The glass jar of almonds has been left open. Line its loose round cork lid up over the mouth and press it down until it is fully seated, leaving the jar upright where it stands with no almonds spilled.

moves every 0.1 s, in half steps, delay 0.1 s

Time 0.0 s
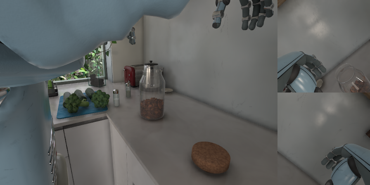C518 R562488356500600500589500546108t516523626i525655627m507655627r489656622l472656603e542471269 L480497433500600500411500454108t516477626i525345627m506345627r489344622l472344603e393503425

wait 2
Le512514505
Le526522509
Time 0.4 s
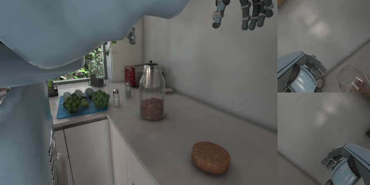C518 R562488356500600500589500546108t516523626i525655627m507655627r489656622l472656603e542471269 L480497433500600500411500454108t516477626i525345627m506345627r489344622l472344603e394505425

L503502495
L514510483
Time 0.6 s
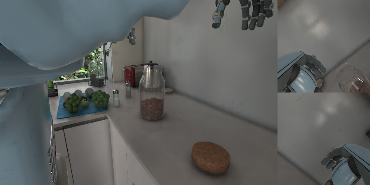C518 R563488357500600500589500546108t516523626i525655627m507655627r489656622l472656603e542471269 L480497433500600500411500454108t516477626i525345627m506345627r489344622l472344603e396506426

L527522470
L544534453500504500500
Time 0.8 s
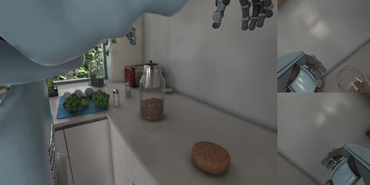C518 R562488357500600500589500546108t516523626i525655627m507655627r489656622l472656603e542471269 L482499431500600500411500454108t516477626i525345627m506345627r489344622l472344603e396506426

L558542438500506500500
L566548432500508500500
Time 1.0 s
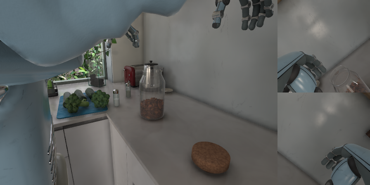C518 R562488357500600500589500546108t516523626i525655627m507655627r489656622l472656603e542471269 L487503425500600500410500456108t516477626i525345627m506345627r489344622l472344603e397503426

L567550428499512498500
L567550428499514498500e530464508
